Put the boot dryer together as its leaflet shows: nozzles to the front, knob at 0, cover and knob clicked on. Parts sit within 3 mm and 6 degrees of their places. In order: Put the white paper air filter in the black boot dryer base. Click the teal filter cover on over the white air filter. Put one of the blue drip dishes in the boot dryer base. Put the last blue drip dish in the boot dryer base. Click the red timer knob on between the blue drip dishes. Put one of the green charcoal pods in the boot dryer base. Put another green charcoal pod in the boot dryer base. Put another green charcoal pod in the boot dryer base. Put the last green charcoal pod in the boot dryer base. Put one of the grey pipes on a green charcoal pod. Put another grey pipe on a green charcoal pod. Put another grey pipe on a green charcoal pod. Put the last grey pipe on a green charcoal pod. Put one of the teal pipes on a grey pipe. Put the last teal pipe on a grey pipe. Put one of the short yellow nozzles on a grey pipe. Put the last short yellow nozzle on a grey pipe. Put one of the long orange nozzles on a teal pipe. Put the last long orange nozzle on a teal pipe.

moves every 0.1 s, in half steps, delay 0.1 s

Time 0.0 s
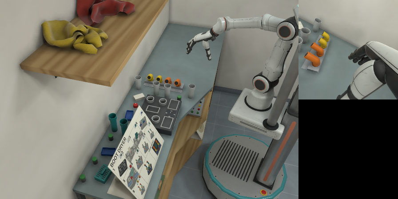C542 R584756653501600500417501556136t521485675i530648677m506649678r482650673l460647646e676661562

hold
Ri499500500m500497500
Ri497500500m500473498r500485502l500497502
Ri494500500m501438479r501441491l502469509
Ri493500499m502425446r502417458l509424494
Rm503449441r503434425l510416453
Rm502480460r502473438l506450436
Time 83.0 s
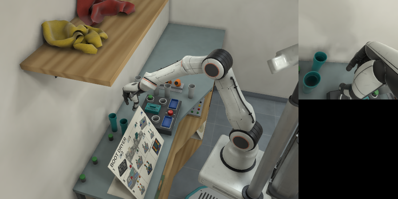C542 R466774541492600498437496578025t521534676i522599678m509562605r486557593l470555585e565652471

R450500418498516504500
R446502409498518504500
R445502406498518504500
R445502406496518503500
R444502408495518504500
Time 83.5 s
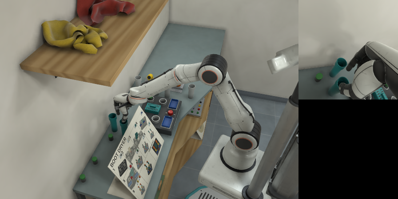C542 R453775521489599499449495586025t521534676i522599678m509562605r486557593l470555585e559653464

R444502408497518505500
R445504406498516504500
R446502409496516503500
R444502408496518503500
R446502409498518504500
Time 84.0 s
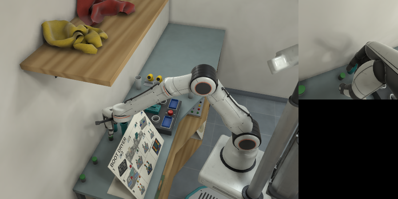C542 R436776493485599499467496594025t521534676i522599678m509562605r486557593l470555585e547660452

R445502406497516505500
R445502406497516505500
R446504409496516503500
R446512409496516503500
R445520410497518505500
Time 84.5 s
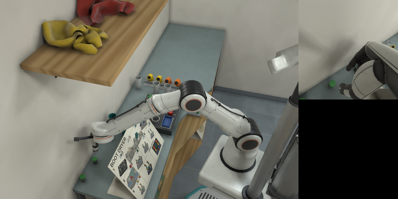C542 R422777471481598500482497598025t521534676i522599678m509562605r486557593l470555585e537669442

R450536418497518505500
R455552422497516505500
R464570439497516505500
R477578458497514505500
R488566480498510504500
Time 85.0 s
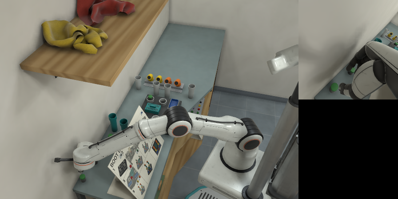C542 R407791448478598502501498600025t521534676i522599678m509562605r486557593l470555585e522698430

R497546494498508504500
R500522500
hold
R502496501
hold
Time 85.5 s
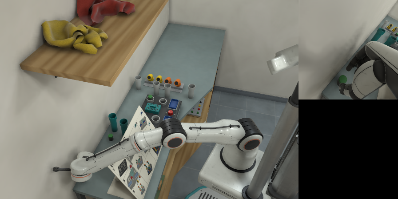C542 R406800446476597502506499600025t521534676i522599678m509562605r486557593l470555585e520704429

hold
hold
R504496502
R505496503
R505496503
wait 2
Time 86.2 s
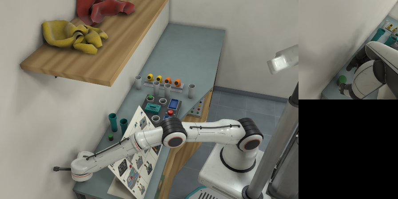C542 R406800446476597502505499600025t521534676i522599678m509562605r486557593l470555585e520703429

R501512503
R499528502498502499500
R501534503
R502528501t500502500i500497500
R502516501t500508500i500491500
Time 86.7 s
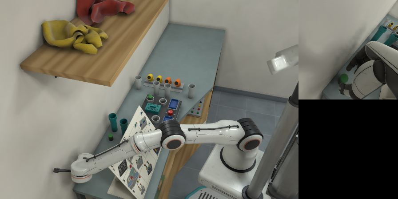C542 R406806447477597502506500600025t521534676i522599678m509562605r486557593l470555585e519709429

Rt500511500i500488500
R502498501t500511500i500493500
Rt500503500i500494500
R504500502i501494498l500500499
Rt501508497i502487496m500500496r500501497l500500497
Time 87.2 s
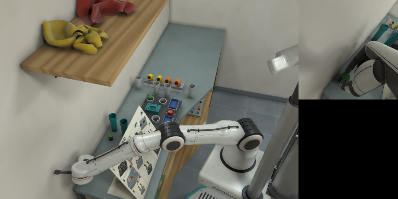C542 R406808447477597502506500600011t521543677i522589679m509562605r486557593l470555585e519709429

Rt502516495i503483494r500500496l501500496
Rt501518495i502484495m500500495r500500496l501501496
R503498499t501519495i502483495m500500495r500500496l501501496
Rr500500496l501501496
R506490505m500500496r500501496l500501497
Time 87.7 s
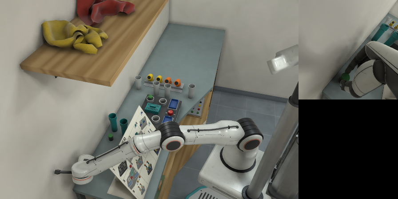C542 R406808447477597501506500600010t522543676i522587678m509562599r486557588l470556580e519710429

R512476515i503482494m500500496r500501496l500501497
R523460534
R537450555m500500496r499501496l500501497
R544442571
R549440580m500501496r499502498l500501498
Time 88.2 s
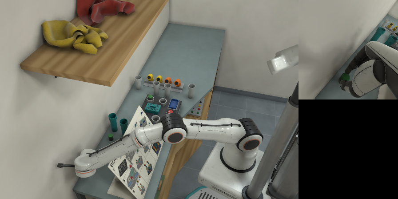C542 R410801454477597501506500600010t521543676i522587678m509562593r486558582l470558575e522698433

R550444582
R549448584m500501498r500502499l500501499
R548450586501502498500
R549454589501504498500
R549456591
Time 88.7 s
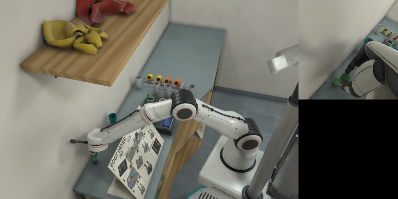C542 R424786478477597501506500600010t521543676i522587678m509564589r486561580l469560572e534674446

R548458590502502501500
R549460591502504501500
R550462589
R551462592501504498500
R554462591
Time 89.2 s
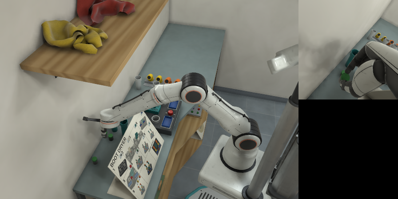C542 R436775503476597502508500600010t521543676i522587678m509564589r486561580l469560572e544663455

R557462586
R558462584502504501500
R563470583
R570482582
R576502576501502498500
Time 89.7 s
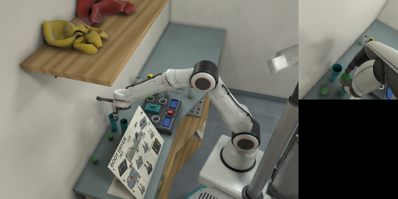C542 R452767526476597502511500599010t521543676i522587678m509564589r486561580l469560572e556655463

R581520569501504498500
R582536559
R581548552502504501500
R578554545502504501500
R572556540
